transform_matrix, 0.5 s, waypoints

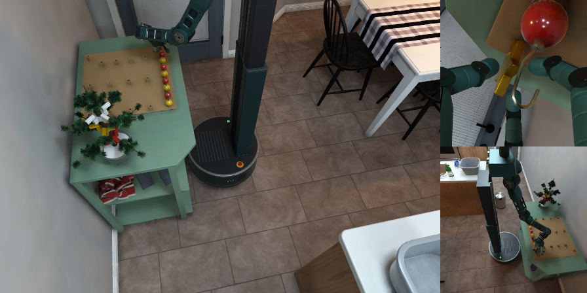R 339 -367 887, 0 -58 -81, 100 1 0, 38, tips 0 -27 152, 24 14 153, -24 14 153. Base. Camera 288 1121 2048, -12 -52 -85, -98 20 2
matrix: -0.010 1.000 0.004 0.339 0.812 0.011 -0.583 -0.367 -0.583 -0.002 -0.812 0.887; gripper: 0.038; thumb: 0.000 -0.027 0.152; index: 0.024 0.014 0.153; middle: -0.024 0.014 0.153
base: 0.000 0.000 0.000

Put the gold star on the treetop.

matrix: -0.010 1.000 0.005 0.340 0.812 0.011 -0.583 -0.375 -0.583 -0.002 -0.812 0.876; gripper: 0.037; thumb: 0.000 -0.026 0.153; index: 0.023 0.013 0.153; middle: -0.023 0.013 0.153
